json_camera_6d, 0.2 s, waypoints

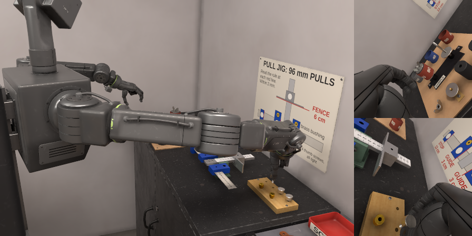R 316 185 1001, -1 95 32, 20 -31 93, 10, tips 12 23 104, 13 54 106, 5 37 54, -8 34 49, -18 34 44. L -203 -78 1442, 17 80 57, -94 30 -14, 53, tips 12 -6 104, 20 -72 105, 5 -72 106, -8 -34 56, -18 -33 50. Base. Camera 561, 2 -95 -33
{"right": {"position": [0.316, 0.185, 1.001], "rotation": [-0.979, -0.079, 0.187, 0.202, -0.314, 0.928], "gripper": 0.010, "thumb": [0.012, 0.023, 0.104], "index": [0.013, 0.054, 0.106], "middle": [0.005, 0.037, 0.054], "ring": [-0.008, 0.034, 0.049], "little": [-0.018, 0.034, 0.044]}, "left": {"position": [-0.203, -0.078, 1.442], "rotation": [0.282, 0.518, -0.807, -0.943, 0.303, -0.135], "gripper": 0.053, "thumb": [0.012, -0.006, 0.104], "index": [0.020, -0.072, 0.105], "middle": [0.005, -0.072, 0.106], "ring": [-0.008, -0.034, 0.056], "little": [-0.018, -0.033, 0.050]}, "base": [0.000, 0.000, 0.000]}

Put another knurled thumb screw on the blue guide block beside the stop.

{"right": {"position": [0.283, 0.148, 1.011], "rotation": [-0.994, -0.049, 0.097, 0.107, -0.320, 0.941], "gripper": 0.000, "thumb": [0.013, 0.032, 0.102], "index": [0.014, 0.045, 0.103], "middle": [0.005, 0.037, 0.054], "ring": [-0.009, 0.035, 0.048], "little": [-0.018, 0.034, 0.044]}, "left": {"position": [-0.203, -0.078, 1.442], "rotation": [0.283, 0.518, -0.808, -0.943, 0.303, -0.136], "gripper": 0.053, "thumb": [0.012, -0.006, 0.104], "index": [0.020, -0.072, 0.105], "middle": [0.005, -0.072, 0.106], "ring": [-0.008, -0.034, 0.056], "little": [-0.018, -0.033, 0.050]}, "base": [0.000, 0.000, 0.000]}
